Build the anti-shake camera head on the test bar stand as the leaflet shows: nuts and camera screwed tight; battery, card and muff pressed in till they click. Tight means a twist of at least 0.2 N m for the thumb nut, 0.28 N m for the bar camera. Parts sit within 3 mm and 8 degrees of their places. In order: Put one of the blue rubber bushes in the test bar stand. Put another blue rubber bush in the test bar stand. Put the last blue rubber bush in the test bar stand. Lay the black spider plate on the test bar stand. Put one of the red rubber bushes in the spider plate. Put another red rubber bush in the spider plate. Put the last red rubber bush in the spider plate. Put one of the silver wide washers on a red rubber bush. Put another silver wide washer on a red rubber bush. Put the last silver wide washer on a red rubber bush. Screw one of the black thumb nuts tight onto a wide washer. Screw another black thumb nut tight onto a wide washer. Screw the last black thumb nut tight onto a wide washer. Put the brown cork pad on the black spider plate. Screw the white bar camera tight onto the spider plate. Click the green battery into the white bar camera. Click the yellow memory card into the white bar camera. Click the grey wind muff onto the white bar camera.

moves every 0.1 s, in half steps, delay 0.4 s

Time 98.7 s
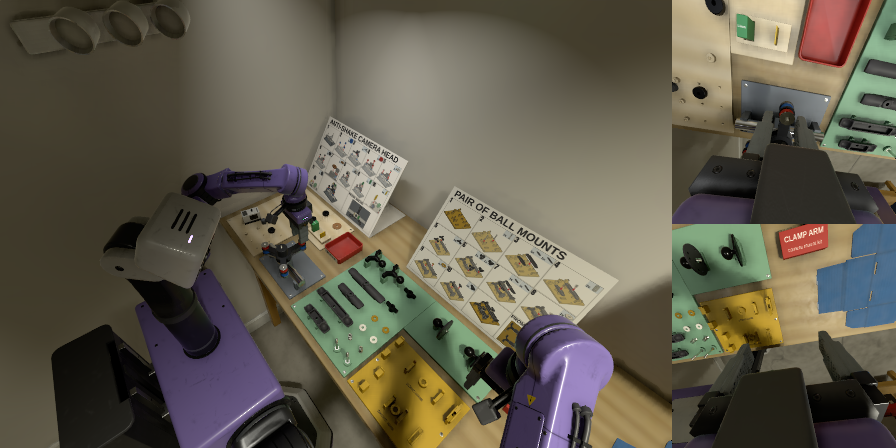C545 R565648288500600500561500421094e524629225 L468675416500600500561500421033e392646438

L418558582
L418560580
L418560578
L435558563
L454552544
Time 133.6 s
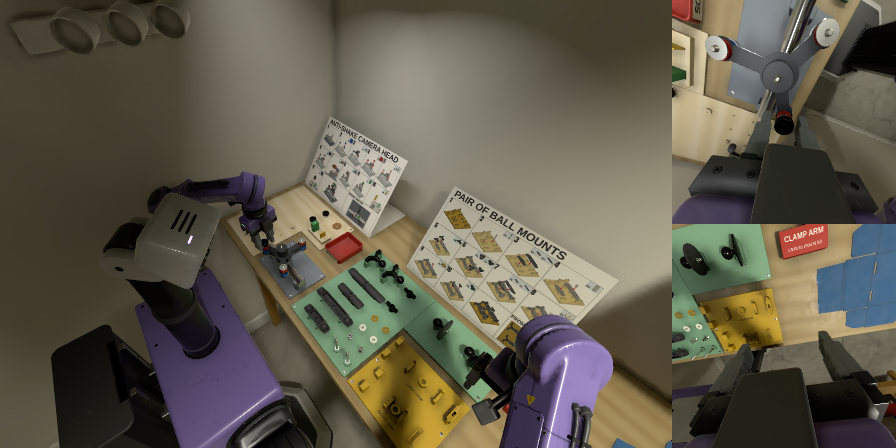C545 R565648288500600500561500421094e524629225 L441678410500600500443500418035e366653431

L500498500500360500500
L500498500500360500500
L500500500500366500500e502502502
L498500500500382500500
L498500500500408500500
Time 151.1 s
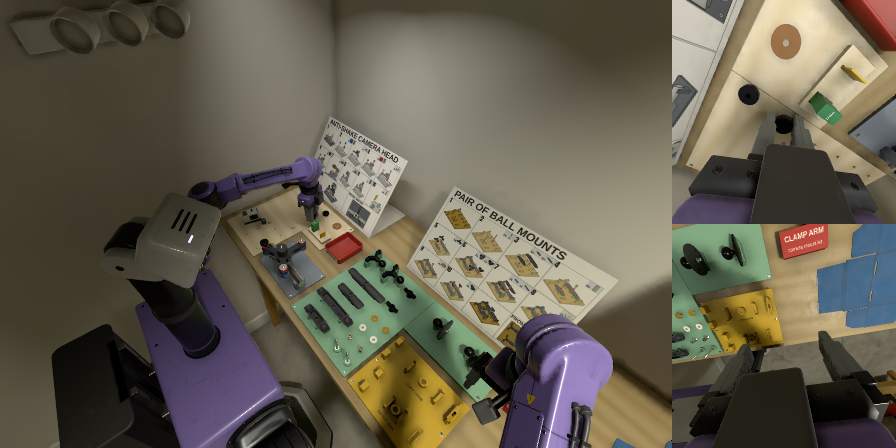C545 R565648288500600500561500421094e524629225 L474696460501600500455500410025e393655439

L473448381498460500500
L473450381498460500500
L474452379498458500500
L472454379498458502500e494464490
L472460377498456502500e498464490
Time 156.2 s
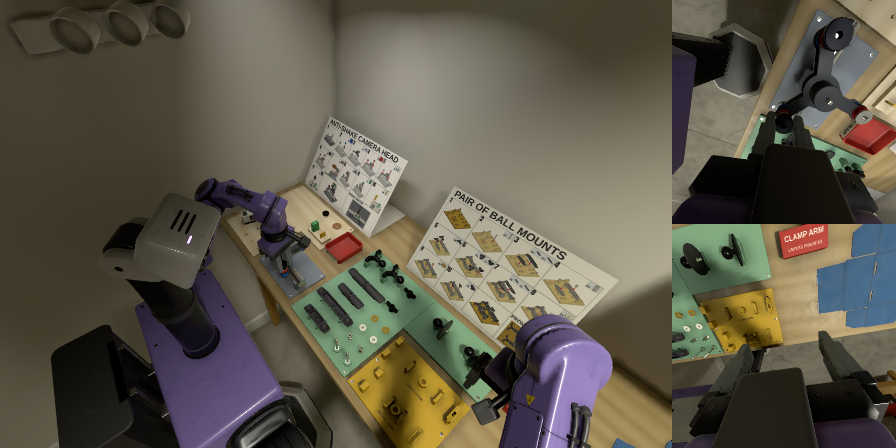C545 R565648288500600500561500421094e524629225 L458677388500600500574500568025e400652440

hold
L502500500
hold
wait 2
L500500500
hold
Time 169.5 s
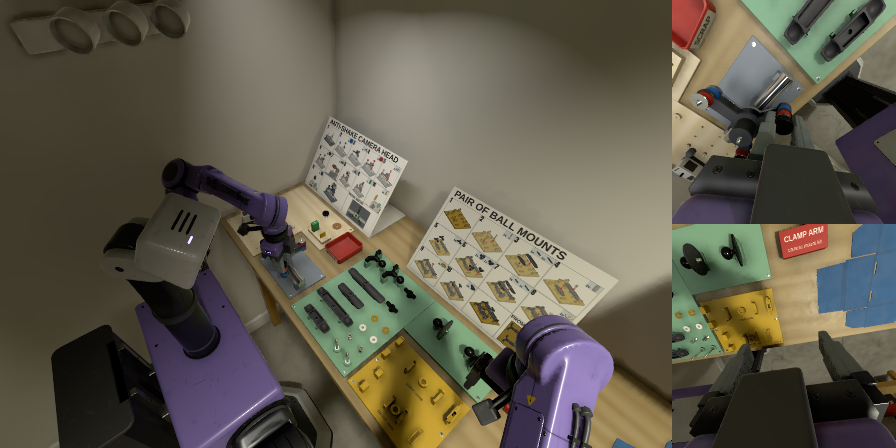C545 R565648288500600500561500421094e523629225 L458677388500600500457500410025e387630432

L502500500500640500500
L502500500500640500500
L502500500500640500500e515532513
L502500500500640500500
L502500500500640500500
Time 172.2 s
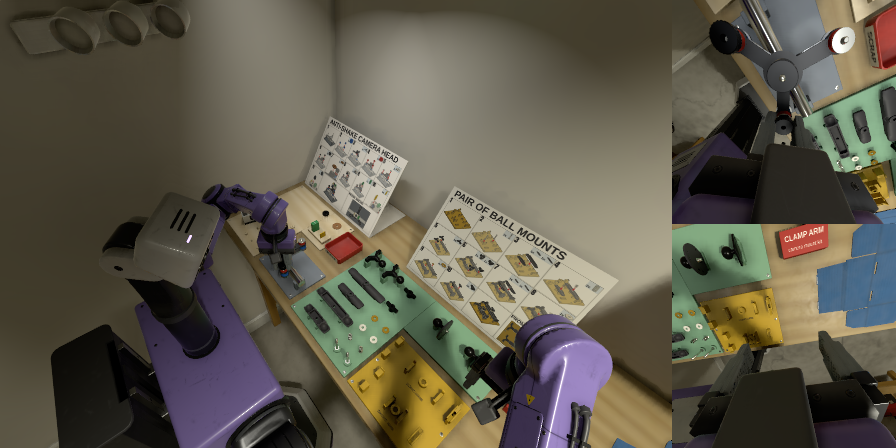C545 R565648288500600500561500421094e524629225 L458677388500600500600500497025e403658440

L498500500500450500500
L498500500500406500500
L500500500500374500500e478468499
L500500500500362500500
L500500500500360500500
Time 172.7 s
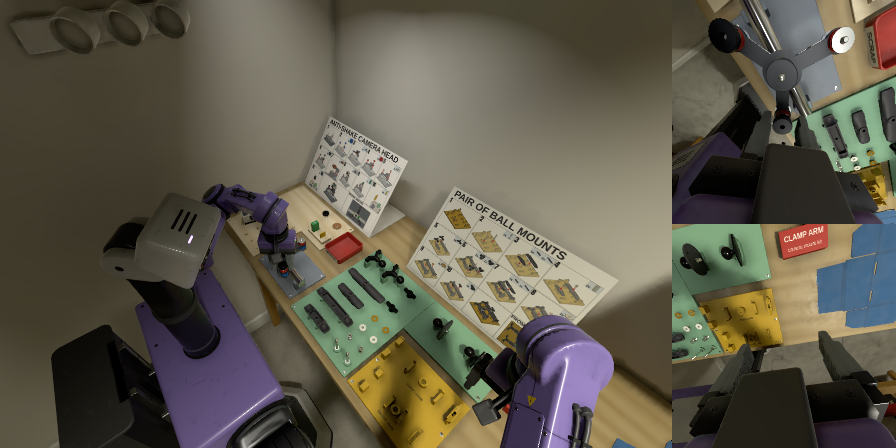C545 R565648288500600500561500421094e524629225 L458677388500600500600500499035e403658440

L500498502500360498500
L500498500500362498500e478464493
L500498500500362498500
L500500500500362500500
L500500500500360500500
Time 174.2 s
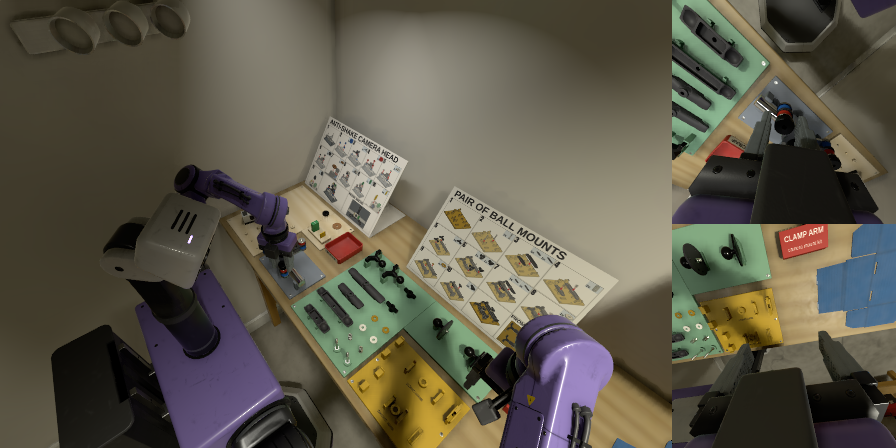C545 R565648288500600500561500421094e524629225 L458677388500600500401500512035e390635435

L498500500500362500500e487470483
L498498500500360500500
L500500500498360500500e487472483
L500500500498360500500
L500500500500360500500e487470479
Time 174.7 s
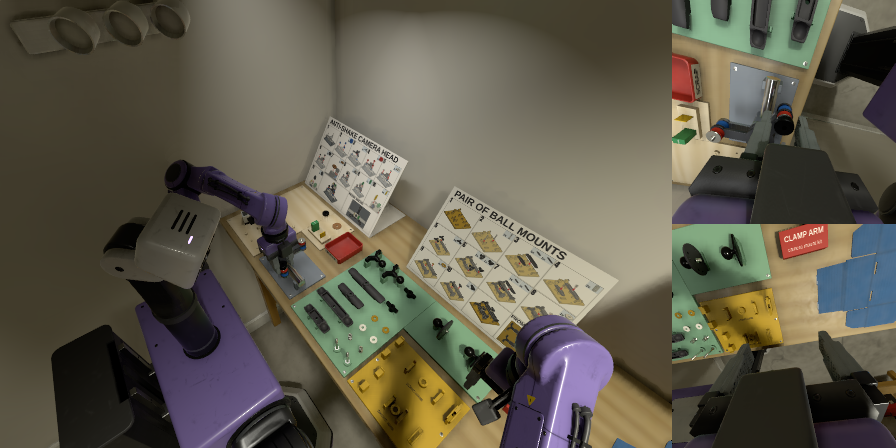C545 R565648288500600500561500421094e524629225 L458677388500600500439500420035e387629432

L500500500500366500500
L500498500500384500500e493482486
L500498500500410500500e496492494
L500500500500444500500
hold
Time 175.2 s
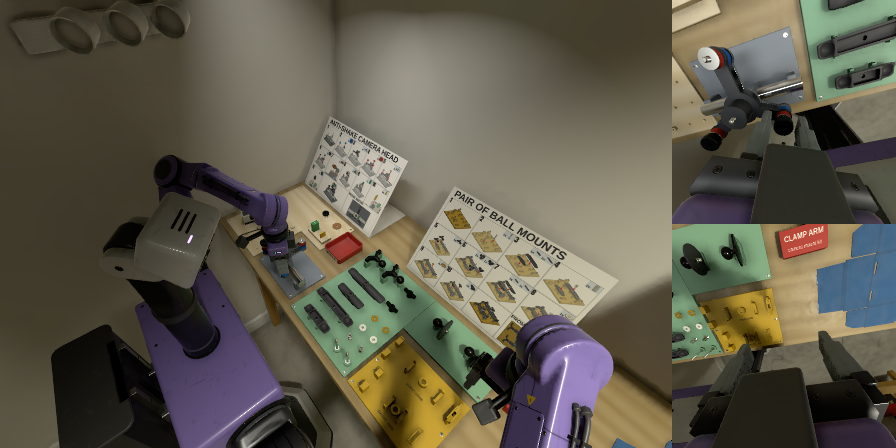C545 R565648288500600500561500421094e524630225 L458678388500600500539500408035e384622427

L500500500
hold
L498500500500502500486
L500500500
hold
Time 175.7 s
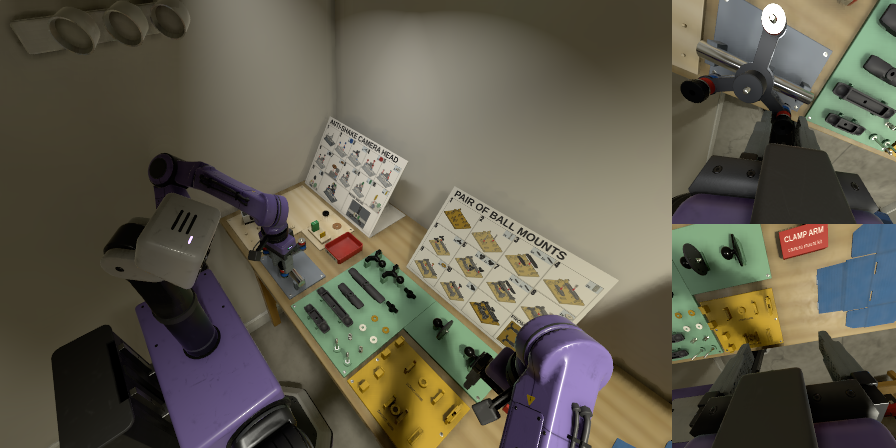C545 R565648288500600500561500421094e523630225 L458677388500600500579500439035e383621426

L500500500500500500500
hold
L500500500500528500495
L500500500500574500500
L500500500500614500500e513530523
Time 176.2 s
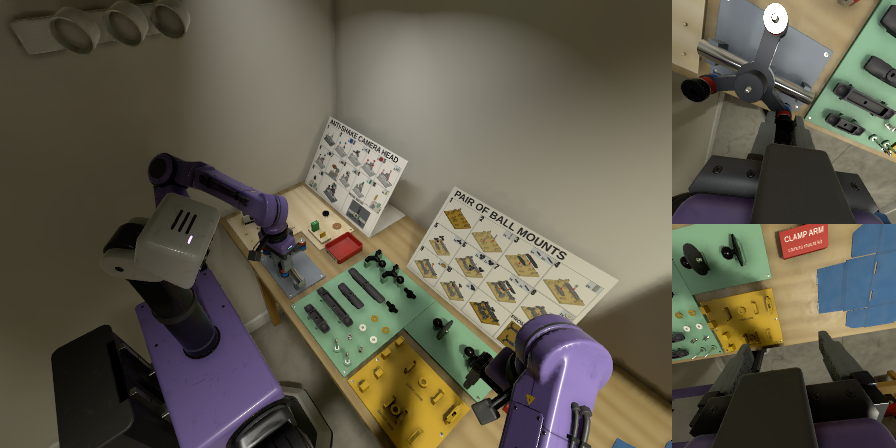C545 R565648288500600500561500421094e523630225 L458677388500600500579500439026e383621426

L500500500500632500500
L500500500500638500500
L500500500500638500500e515534521
L500500500500640500500
L500500500500640500500
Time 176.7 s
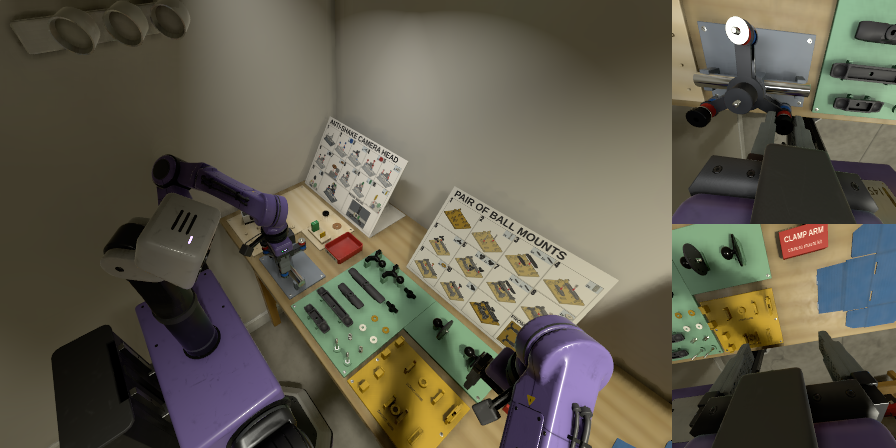C545 R565648288500600500561500421094e523629225 L458677388500600500536500407025e385625429

L500500500500640500500e515532517
L500500500500638500500
L500500500500638500500
L500500500500640500500e513532515
L500500500500640500500
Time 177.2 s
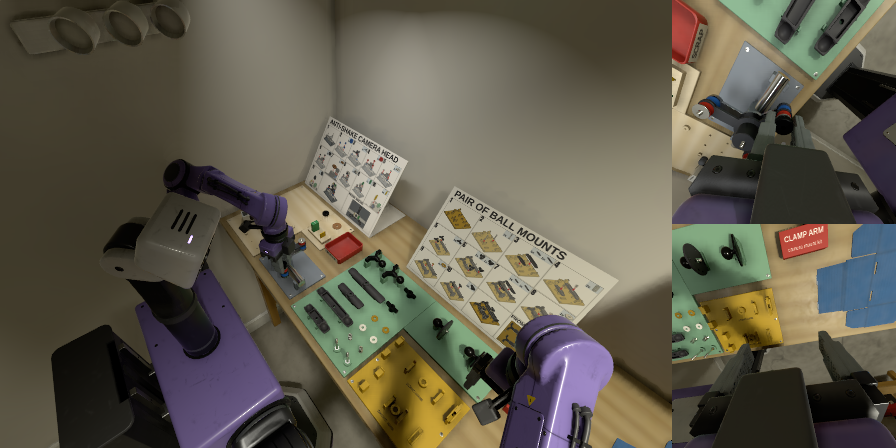C545 R565648288500600500561500421094e524629225 L458677388500600500437500422025e388631433

L502500500500640500500
L502500500500638500500
L502500500500640500500e517534513
L502500500500640500500
L502500500500640500500
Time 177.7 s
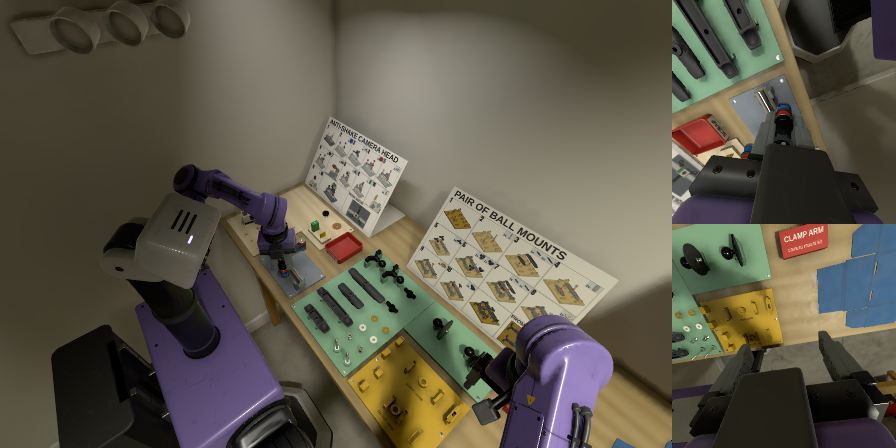C545 R565648288500600500561500421094e524629225 L458677388500600500401500515025e391638436

L502500500500638500500
L502500500500638498500e518538509
L502500500498640500500
L502500500498640500500
L502502500500640500500
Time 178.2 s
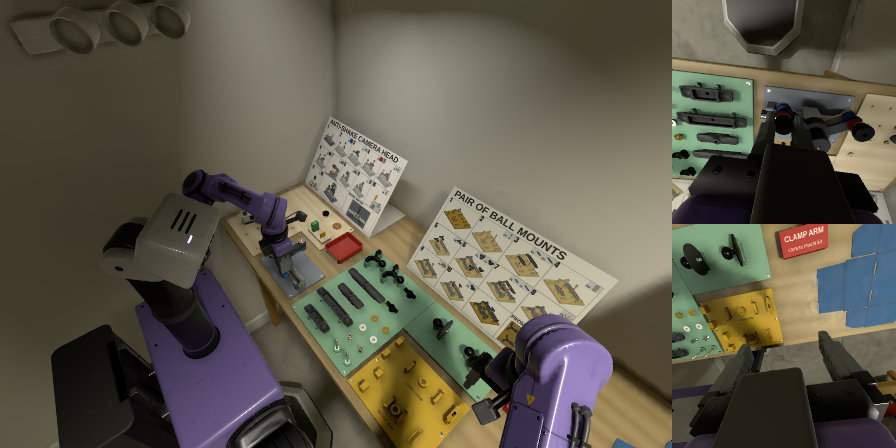C545 R565648288500600500561500421094e524629225 L458677388500600500453500588025e394643438

L502502500500640498500
L502502500500640500500
L502502500500640500500
L502502500500628500500
L502502500500610500500
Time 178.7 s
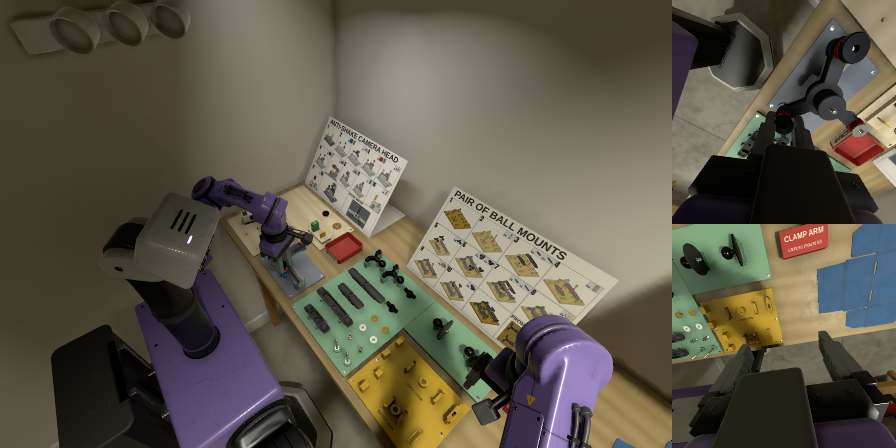C545 R565648288500600500561500421094e524629225 L458677388500600500553500585025e398650439

L502502500500578500500
L502502500500544500500
hold
hold
hold
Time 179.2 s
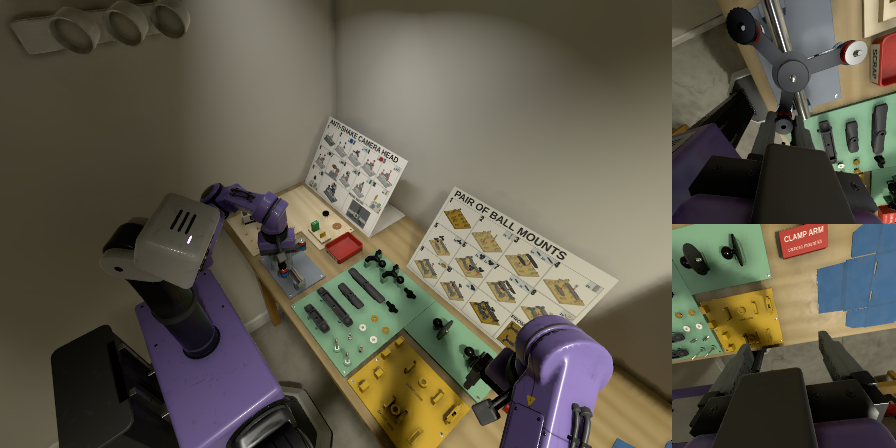C545 R565648288500600500561500421094e524629225 L458677388500600500600500507025e402657440

L502502500500498500515
L502502500500498500510
hold
hold
L498498498500490500500
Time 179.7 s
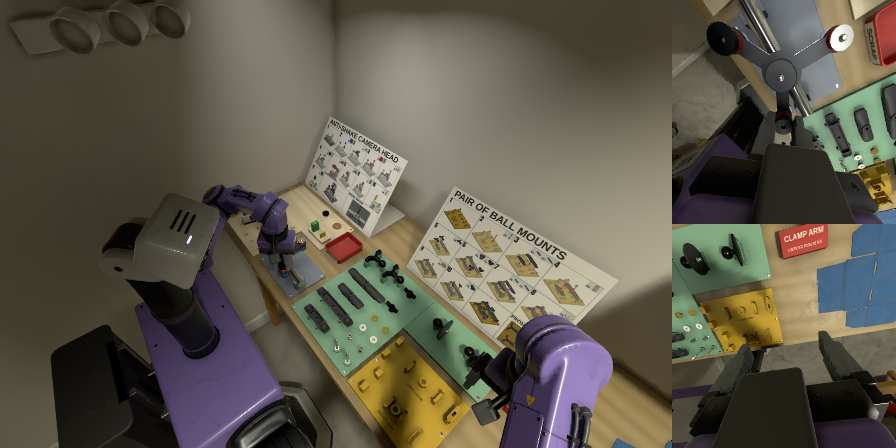C545 R565648288500600500561500421094e524629225 L458678388500600500600500494040e403659440

L498498500500450500500
L500500500500406500500
L500500500500374500500e476464499
L500500500500362498500
L500498500500360498500
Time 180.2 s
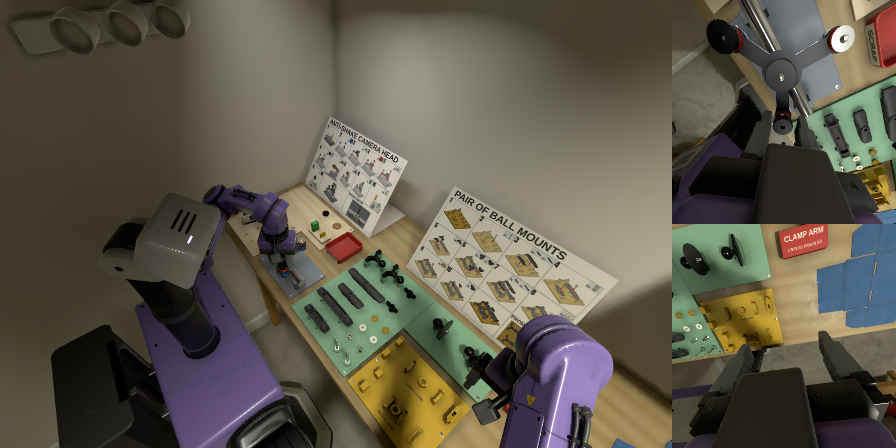C545 R565648288500600500561500421094e524629225 L458678388500600500600500498035e403659440

L500498500500360500500e476460495
L500500500500362500500
L500500500500362500500
L500500500500362500500e482470493
L498498500500362500500
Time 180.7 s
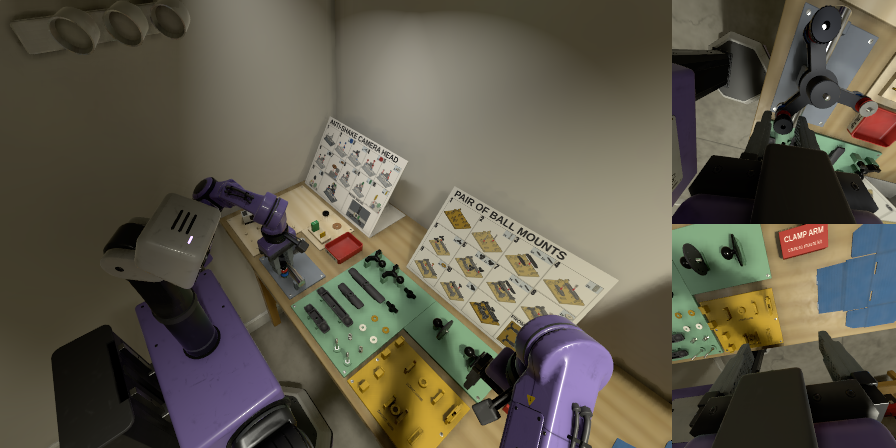C545 R565648288500600500561500421094e524629225 L458678388500600500561500579035e398651439

L500500500500360500500
L500500500500360498500
L500500500500360498500e482474491
L500498500500362500500
L500498500500362500500
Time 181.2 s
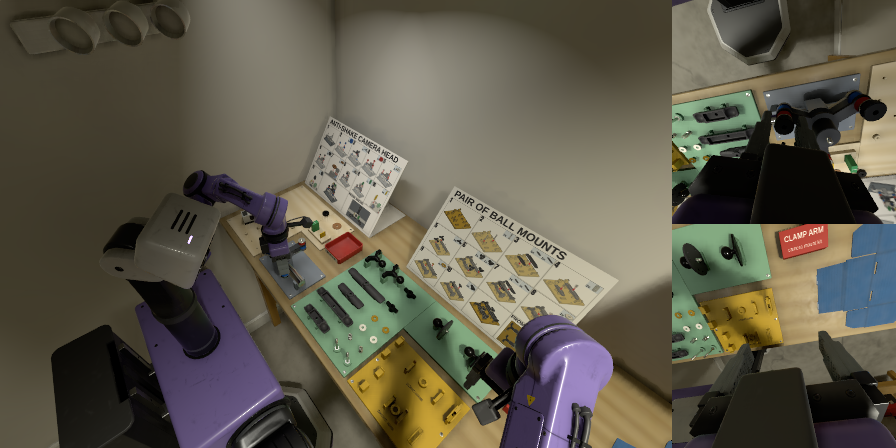C545 R565648288500600500561500421094e524629225 L458678388500600500453500588035e393642438

L500500500500362500500
L500500500500360500500e487472487
L498500500500360500500
L500498500500360500500
L500498500500362500500e487472487
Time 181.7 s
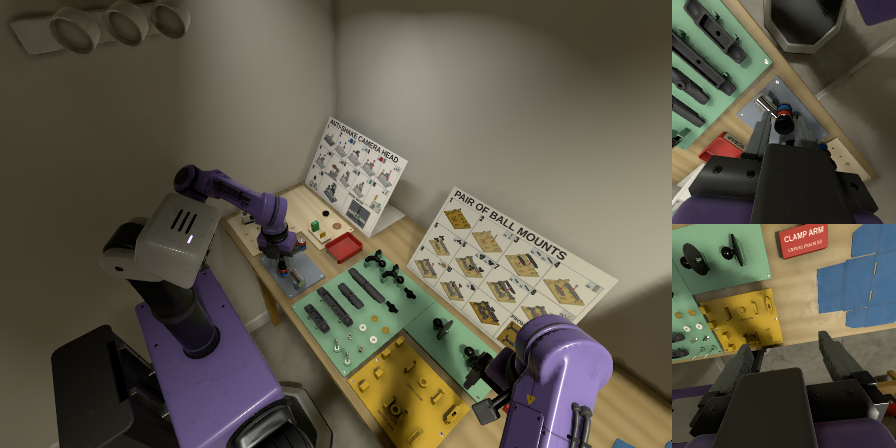C545 R565648288500600500561500421094e524629225 L458678388500600500401500515035e391637436

L500500500500362500500
L500500500498360500500
L500500500500360500500e487468481
L500498500500360500500
L500500500500362500500e487470479
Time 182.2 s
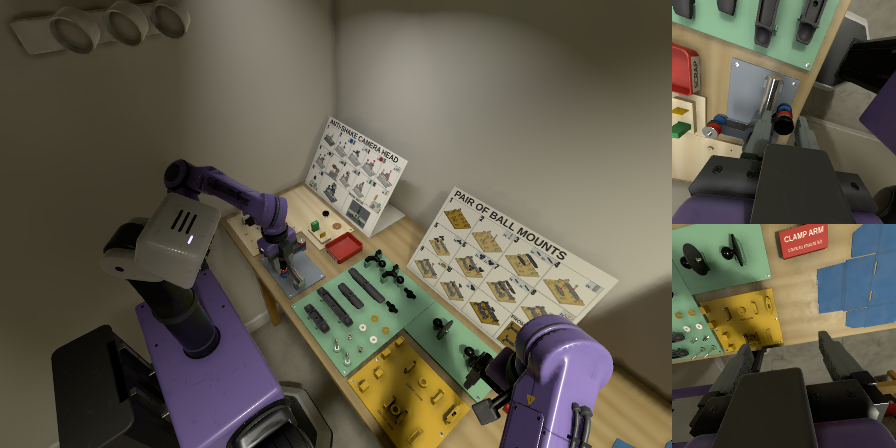C545 R565648288500600500561500421094e524629225 L458678388500600500446500416035e387629432

L500500500500366500500
L500500500500382500500e489476483
L500498500500404500500e494490494
L500498500500442500500
L500500500500472500500
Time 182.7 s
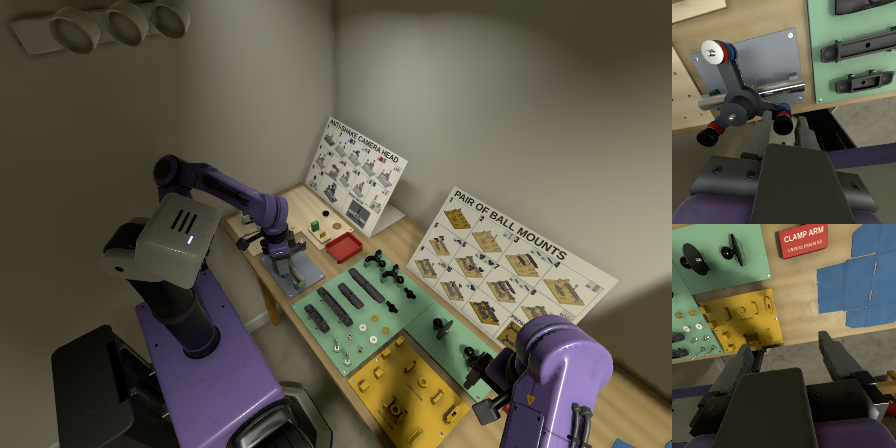C545 R565648288500600500561500421094e524630225 L458678388500600500545500411035e384622428

hold
hold
hold
L498500500500502500465
hold
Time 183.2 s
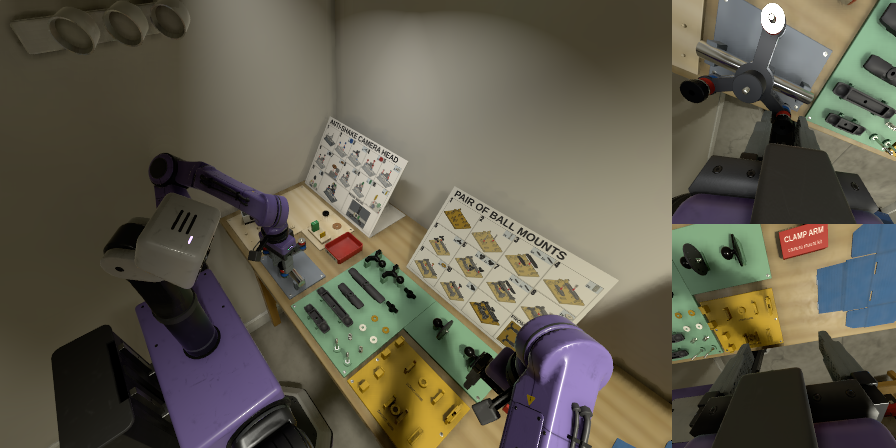C545 R565648288500600500561500421094e524630225 L458678388500600500579500439035e384621426

hold
hold
hold
hold
L500500500500546500500
L500500500500592500500e509528520
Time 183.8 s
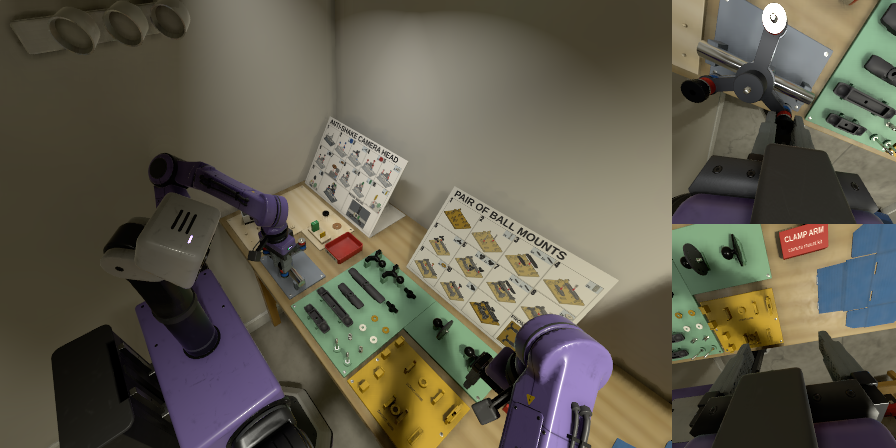C545 R565648288500600500561500421094e524630225 L458678388500600500578500438025e383621426

L500500500500628500500
L500500500498636500500
L500500500500638500500e515536523
L500500500500640500500
L500500500500640500500
L500500500500640500500
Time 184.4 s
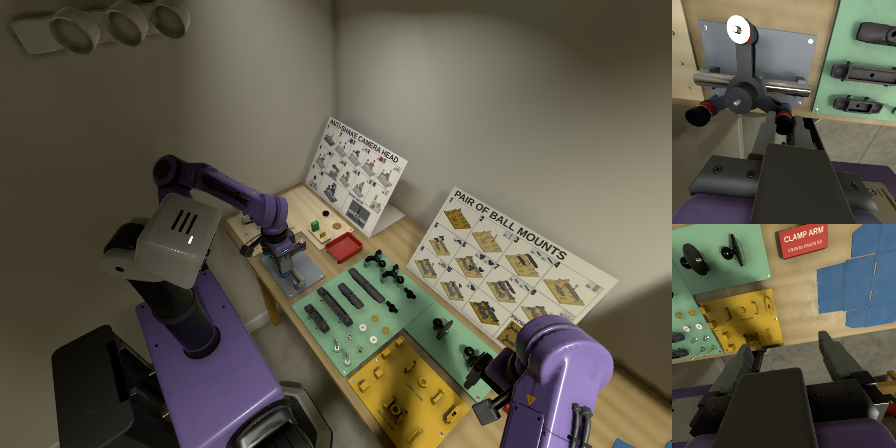C545 R565648288500600500561500421094e523629225 L458678388500600500546500411025e385624429

L500500500500640500500e515530515
L500500500500640500500
L500500500500638500500
L500500500500638500500e515532513
L502500500500638500500
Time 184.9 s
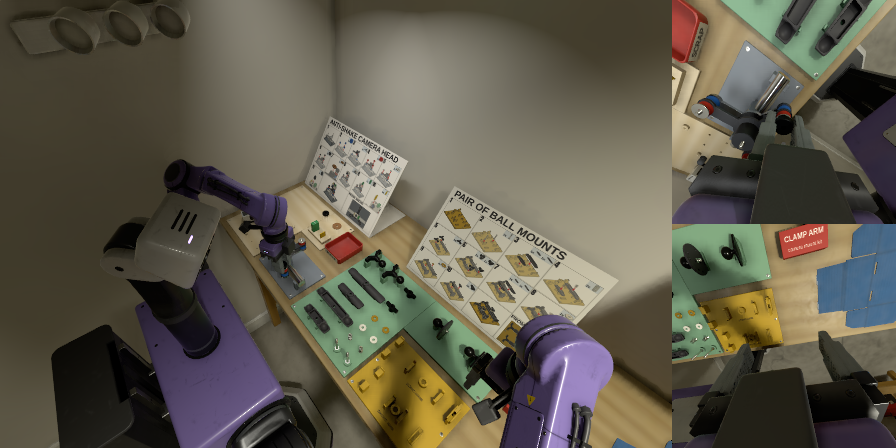C545 R565648288500600500561500421094e524629225 L458678388500600500447500415025e388631433

L502500500500640500500
L502500500500640500500
L502500500500634500500e516530511
L502500500500598500500
L502500500500560500500
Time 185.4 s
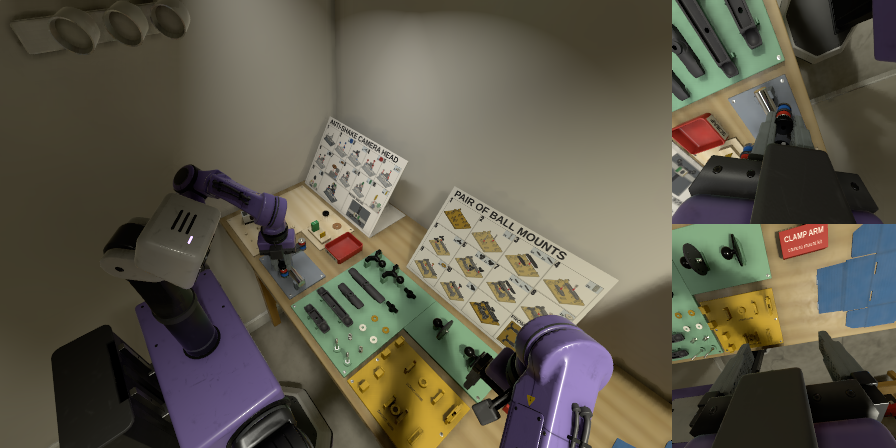C545 R565648288500600500561500421094e523630225 L458678388500600500401500513025e391639436

L502500500500542500500
L502500500500546500500
L502500500500556500500
L502500500500558500500
L502500500500548500500
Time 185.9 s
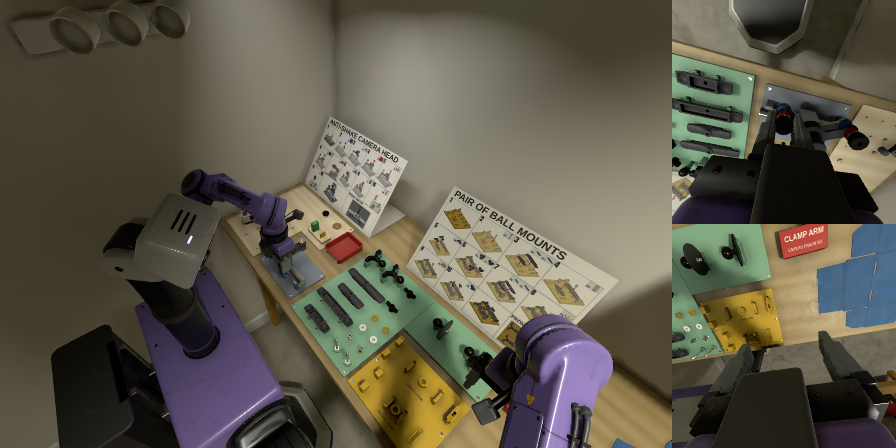C545 R565648288500600500561500421094e524630225 L458678388500600500437500578025e394643438

L502500500500534500500e508514504
L502500500500524500500
L500500500500520500500
L500500500500520498500
L500500500500496500500
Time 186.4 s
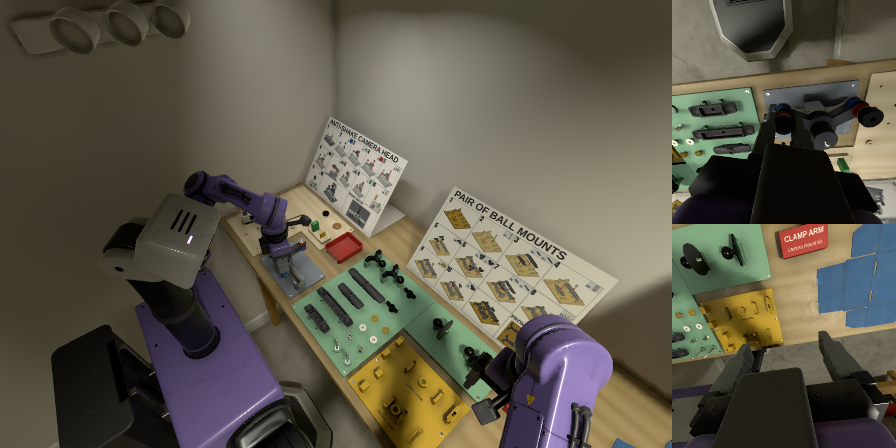C545 R565648288500600500561500421094e523629225 L458678388500600500470500595025e395645438

hold
hold
hold
hold
L500500500500512500500
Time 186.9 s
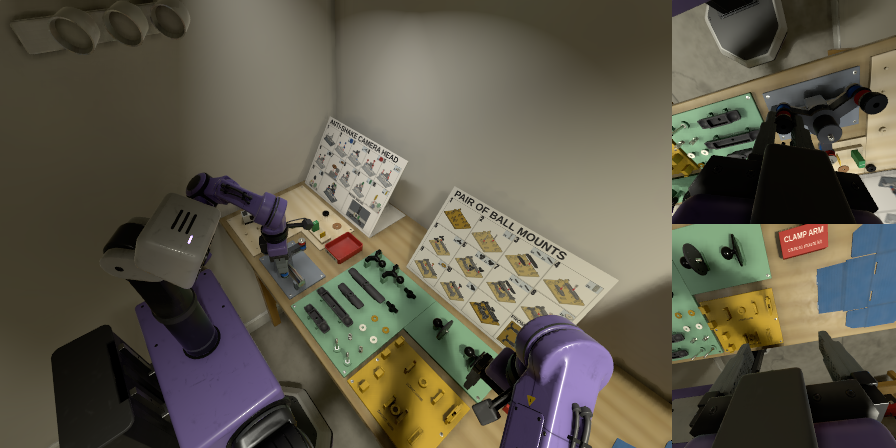C545 R565648288500600500561500421094e524629225 L458678388500600500479500598025e395646438

L500500500500524500500
L500500500500524500500
hold
hold
hold
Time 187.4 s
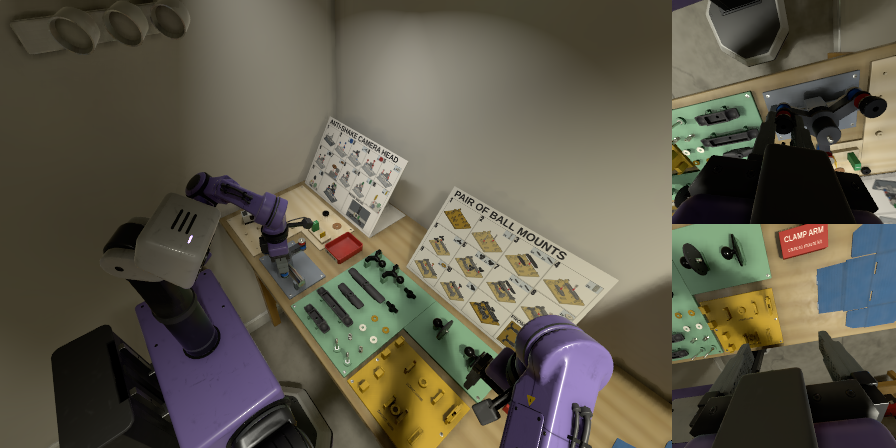C545 R565648288500600500561500421094e524629225 L458678388500600500478500597025e395646438

L500500500500502500515
L500500500500502500510
hold
hold
L500500500500492500500
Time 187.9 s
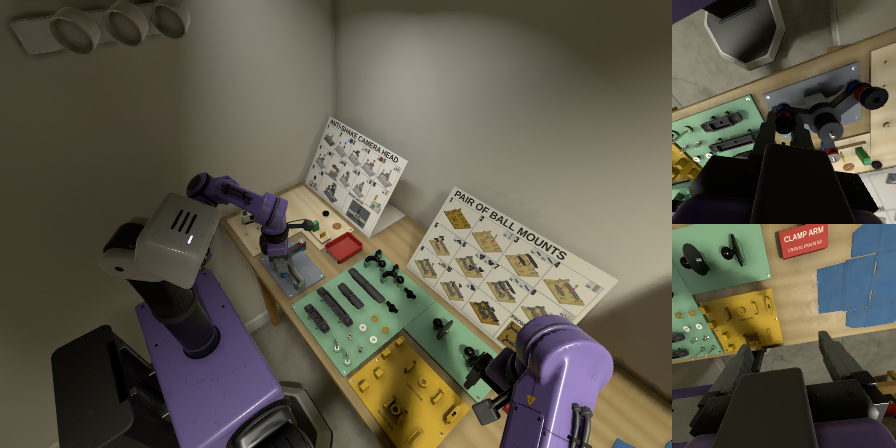C545 R565648288500600500561500421094e524629225 L458678388500600500487500599025e396646439

L500500500500454500500
L500500500500410500500e488480495
L500500500500376500500
L500500500500364500500
L500498500500362500500e482470491
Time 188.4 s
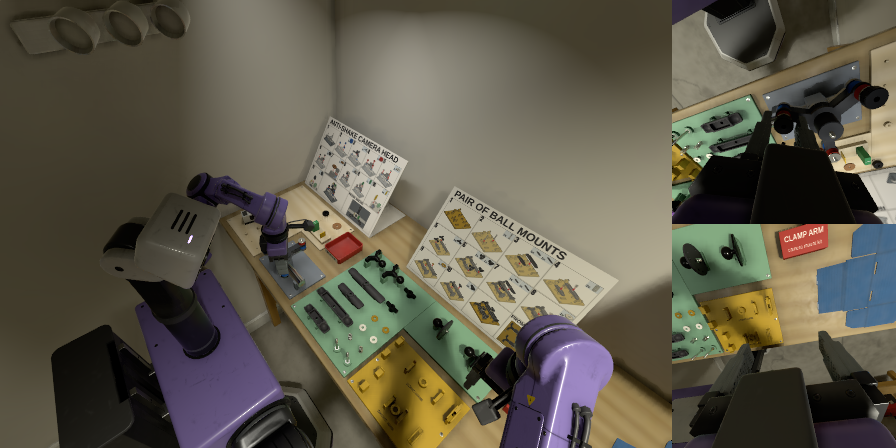C545 R565648288500600500561500421094e524629225 L458678388500600500485500599035e395646438

L498498500500360500500
L498498500500360500500
L500500500500368500500e486474489
L500500500500402500500
L500496502500442500500
